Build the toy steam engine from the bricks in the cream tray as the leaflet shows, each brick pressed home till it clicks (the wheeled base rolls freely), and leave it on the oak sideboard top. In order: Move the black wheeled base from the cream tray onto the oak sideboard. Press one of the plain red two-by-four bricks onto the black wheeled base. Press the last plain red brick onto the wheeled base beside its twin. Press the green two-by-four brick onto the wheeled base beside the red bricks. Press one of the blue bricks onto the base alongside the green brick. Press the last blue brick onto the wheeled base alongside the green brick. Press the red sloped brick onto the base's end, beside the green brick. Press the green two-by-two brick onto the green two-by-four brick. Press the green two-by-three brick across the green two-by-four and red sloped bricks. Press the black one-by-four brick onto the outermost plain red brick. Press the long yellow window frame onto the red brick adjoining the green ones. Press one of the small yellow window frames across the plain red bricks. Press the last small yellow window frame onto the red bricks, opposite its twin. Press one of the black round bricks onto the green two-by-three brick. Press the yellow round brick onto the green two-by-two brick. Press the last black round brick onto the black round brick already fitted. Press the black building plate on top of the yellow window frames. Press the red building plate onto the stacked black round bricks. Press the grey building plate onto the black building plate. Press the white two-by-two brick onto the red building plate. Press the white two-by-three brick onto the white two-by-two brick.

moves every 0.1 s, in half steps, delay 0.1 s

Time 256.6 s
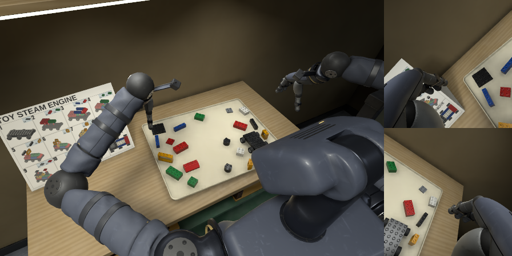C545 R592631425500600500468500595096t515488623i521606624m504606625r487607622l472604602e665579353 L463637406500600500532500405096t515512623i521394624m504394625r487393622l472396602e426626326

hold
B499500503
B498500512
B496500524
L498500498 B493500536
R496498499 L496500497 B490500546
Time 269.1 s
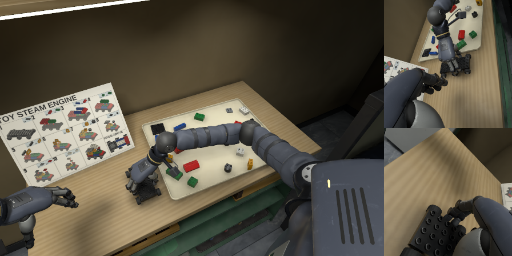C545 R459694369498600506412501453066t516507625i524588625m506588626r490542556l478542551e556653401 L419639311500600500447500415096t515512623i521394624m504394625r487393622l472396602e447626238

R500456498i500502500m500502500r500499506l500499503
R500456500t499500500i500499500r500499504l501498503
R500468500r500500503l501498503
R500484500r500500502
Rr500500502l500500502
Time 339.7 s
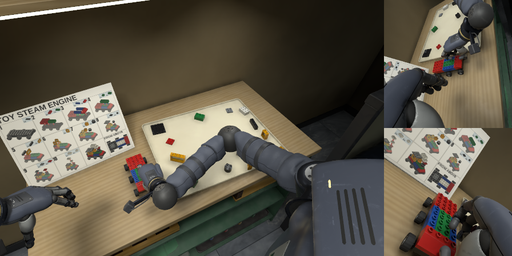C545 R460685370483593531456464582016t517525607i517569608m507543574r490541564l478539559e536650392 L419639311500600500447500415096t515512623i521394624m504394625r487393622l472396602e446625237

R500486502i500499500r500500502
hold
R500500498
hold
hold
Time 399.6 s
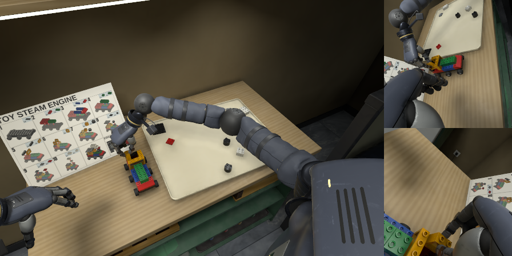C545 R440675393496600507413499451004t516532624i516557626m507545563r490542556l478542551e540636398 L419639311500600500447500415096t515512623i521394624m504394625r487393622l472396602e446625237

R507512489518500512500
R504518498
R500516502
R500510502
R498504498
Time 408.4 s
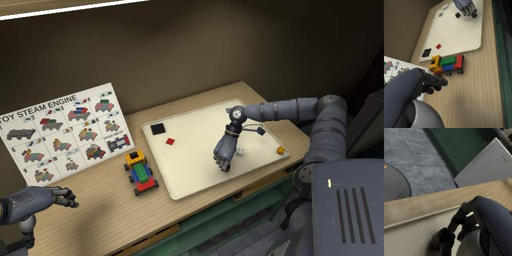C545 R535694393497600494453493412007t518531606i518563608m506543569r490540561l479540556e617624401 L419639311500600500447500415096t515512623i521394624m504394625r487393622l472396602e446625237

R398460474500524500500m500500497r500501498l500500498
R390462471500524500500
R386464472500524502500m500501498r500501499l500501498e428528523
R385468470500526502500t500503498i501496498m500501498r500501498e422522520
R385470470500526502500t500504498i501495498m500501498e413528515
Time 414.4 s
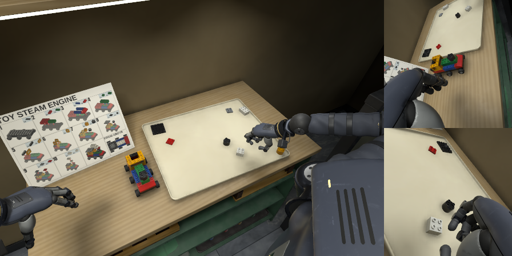C545 R575682410494600504423493563013t517527606i518566608m506543574r490540566l479539559e655600352 L419639311500600500447500415096t515512623i521394624m504394625r487393622l472396602e446625237

R613516536500534500500
R605518533500532498500
R590520529500526498500e503490475
R565518520500518500500e499490490
R540516511500512500500
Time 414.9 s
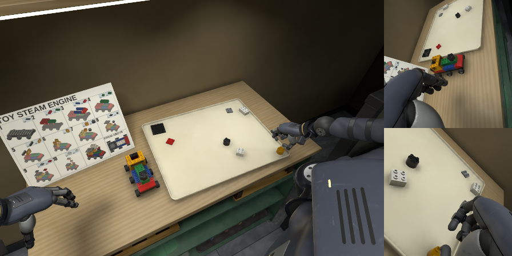C545 R601687418495600506442492581013t517527606i518566608m506543574r490540566l479539559e657597343 L419639311500600500447500415096t515512623i521394624m504394625r487393622l472396602e446625237

R519510506
hold
hold
hold
R500518498500500498500
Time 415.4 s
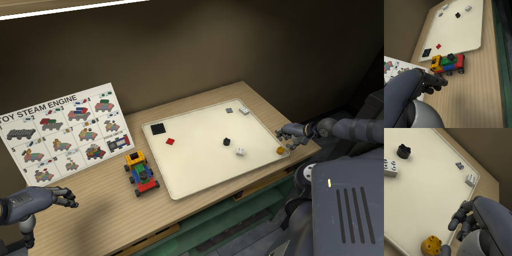C545 R603688419495600506444493582013t517527606i518566608m506543574r490540566l479539559e657597343 L419639311500600500447500415096t515512623i521394624m504394625r487393622l472396602e446625237

R500536500
R498538500
R500532500
R502522500
R500514500
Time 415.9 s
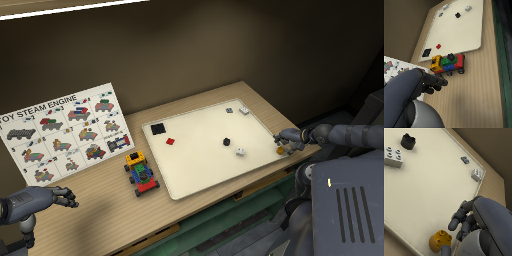C545 R603696419496600506444493582013t517527606i518566608m506543574r490540566l479539559e659604345 L419639311500600500447500415096t515512623i521394624m504394625r487393622l472396602e446625237

R498508500
hold
hold
hold
Rt500505500i500495500
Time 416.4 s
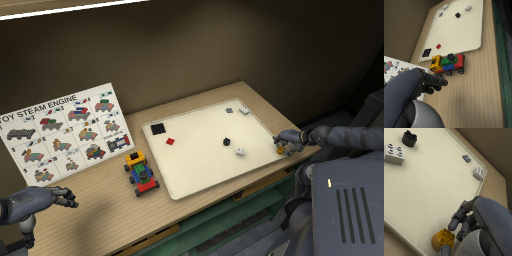C545 R603698419496600506444493582013t517527606i518566608m506543574r490540566l479539559e659606345 L419639311500600500447500415096t515512623i521394624m504394625r487393622l472396602e446625237

Re500498500
Ri500495500e498496502
Rt501500500i500499500
Rt501500499i501497498r500500499l500500499
Rt500503498i501494497m500500497r500500497l500500498e500500500
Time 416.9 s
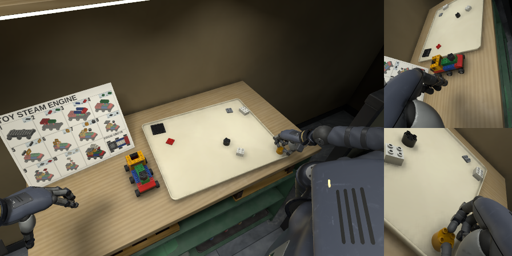C545 R603697419496600506444493582008t518530606i518563608m506543574r490540566l479539559e659605345 L419639311500600500447500415096t515512623i521394624m504394625r487393622l472396602e446625237

Rt500506497i501492496l501500497
Rt500504498i501495498m500500497r500500497
Rt500505498i501493498m500500497r500500497l501501497
Rm500500497r500500497
Rt500506498i501493497m500500497r500500497l500500498
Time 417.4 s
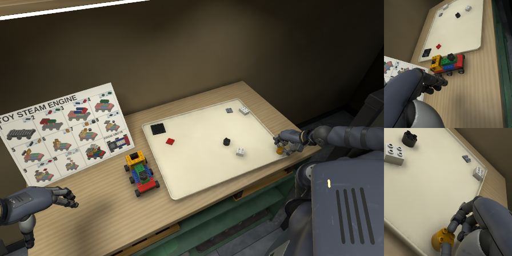C545 R603697419496600506444493582007t518531606i518562608m506543569r490540561l479540555e659605345 L419639311500600500447500415096t515512623i521394624m504394625r487393622l472396602e446625237

Rt500506497i501492496m500500497r500500497l500500498
Rm500500497l500500498
Rt500507497m500500497r500501498l500501498
R490488501i502491496r500501498e498496502
R467468508m500501498l500501499e499496506
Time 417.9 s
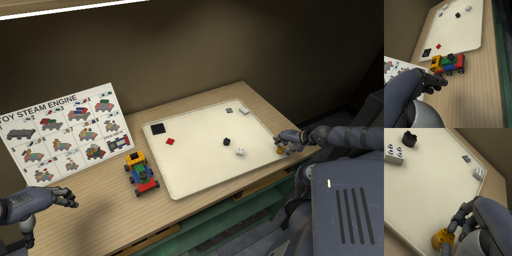C545 R602697419496600506444493582007t518531607i518562608m506543564r490540558l479540552e659605346 L419639311500600500447500415096t515512623i521394624m504394625r487393622l472396602e446625237

R433454514500502500500r499501499l500501499e498518518
R404454520t500508496m500501499e499544538
R384460521502502500500r500501499
R377466517502502500500i501491495r500502499
R374470512500502500500
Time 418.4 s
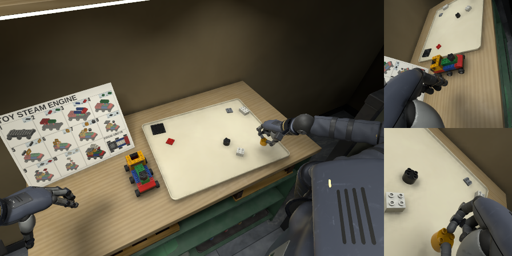C545 R576685424496600506445493583008t518531607i518562609m506545563r490542556l478541551e656614359 L419639311500600500447500415096t515512623i521394624m504394625r487393622l472396602e446624237

R372474506500502500500
R371478500e433536607
R372478494502502500500t500507497
R374480490t500504498i501494497
R375482483500502500500i501495497m500500501
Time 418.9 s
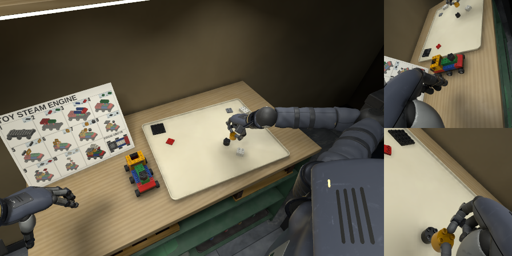C545 R541679424497600506447493584008t518531607i518562609m506545563r490543556l478541551e636622388 L419639311500600500447500415096t515512623i521394624m504394625r487393622l472396602e446625237

R374484477500502500500r500500501l500500501
R375486471500502500500m500500502
R377486467500502500500
R376486463
R377488455502502502500e363504535
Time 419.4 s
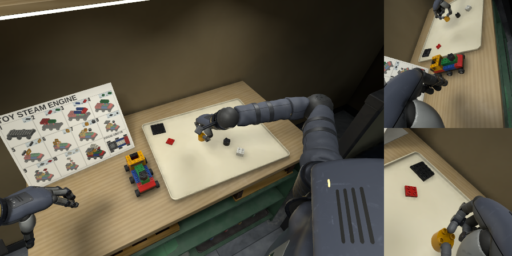C545 R507675416497600506448494585008t518531607i518562608m506545565r490543557l478541552e602625407 L419639311500600500447500415096t515512623i521394624m504394625r487393622l472396602e446625237

R381488450e364496521
R384488446500502500500
R388492439
R389494435500502500500
R393494431
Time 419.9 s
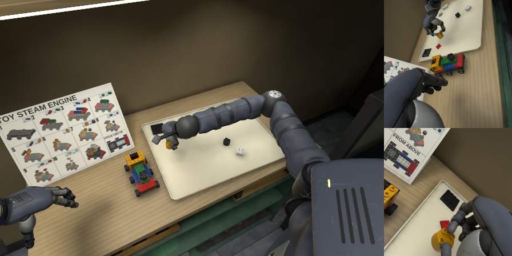C545 R475673401497600506450493586008t518531607i518562608m506545565r490543557l478541552e564626408 L419639311500600500447500415096t515512623i521394624m504394625r487393622l472396602e446625237

R400498428e383500464
R413502430502502502500e394496459
R432504442r500499501
R457508461i501495498
R477508481
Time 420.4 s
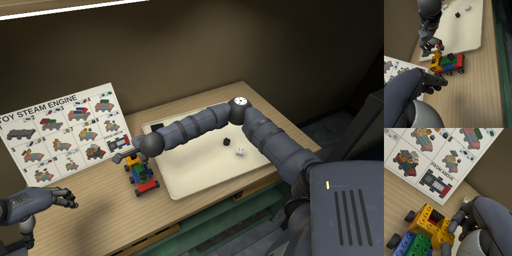C545 R454673385497600507451493587008t518531607i518562608m506545565r490542558l478541552e539626399 L419639311500600500447500415096t515512623i521394624m504394625r487393622l472396602e446625237

Rl501500501
R500502498498500500500
R500500500
hold
R502500500498498500500
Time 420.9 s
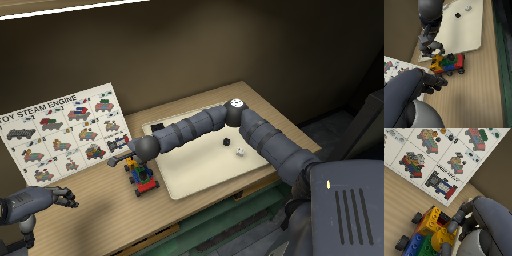C545 R453674384497600506451493587008t518531607i518562609m506545565r490542558l479541553e538627398 L419639311500600500447500415096t515512623i521394624m504394625r487393622l472396602e446625237

R502504500496494502500
R502510500496494502500
R502516500498496500500
R500520500
R498522502
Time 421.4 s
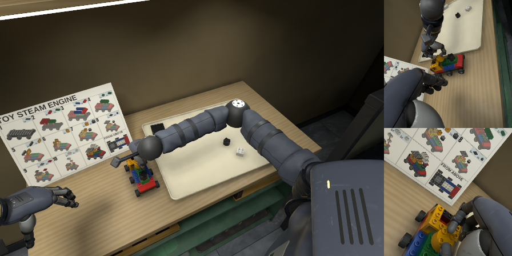C545 R453678384496600504448495585008t518531607i518562609m506545565r490542558l479541553e540628399 L419639311500600500447500415096t515512623i521394624m504394625r487393622l472396602e446625237

R500520504
R502512502
R500506500
hold
R498506500i501494497
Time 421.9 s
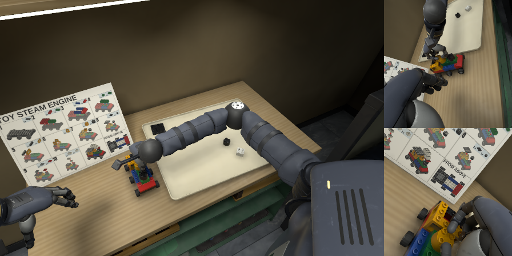C545 R453680384496600504448495585008t518531607i518562609m506545565r490542558l479541553e540630399 L419639311500600500447500415096t515512623i521394624m504394625r487393622l472396602e446625237

R500506500t500505498i501493497m500500499r500501499l500500499
R502514500t500506497i501492496r500501498
R502526502t500507497m500500498
R502530502t500508497i502491496l500500499
R504526501i502490496
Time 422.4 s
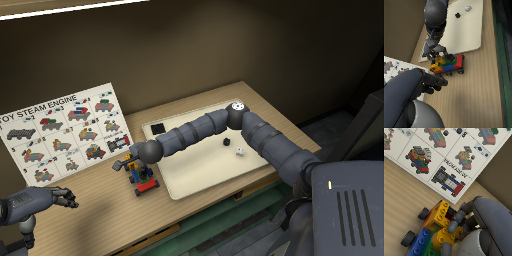C545 R453681384495600504448494585008t518531606i518562608m506545563r490543557l478541552e540631399 L419639310500600500447500415096t515512623i521394624m504394625r487393622l472396602e446625237

Rt501508497
R502526502
hold
hold
R500514502t500505498i501493498
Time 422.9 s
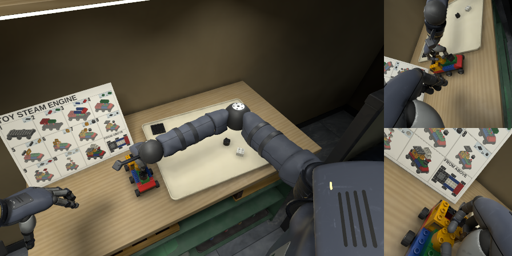C545 R453681384495600503448495585008t518531606i518562608m506545563r490543556l478541551e540631399 L419639310500600500447500415096t515512623i521394624m504394625r487393622l472396602e446625237

R500502500t500501500i500498500
R500500500500500500500t500499500i500501500
R500500500t500497500i500503500e500494500
R500498500t500496501i500504500e500494500
R504496501502498500500e502492502
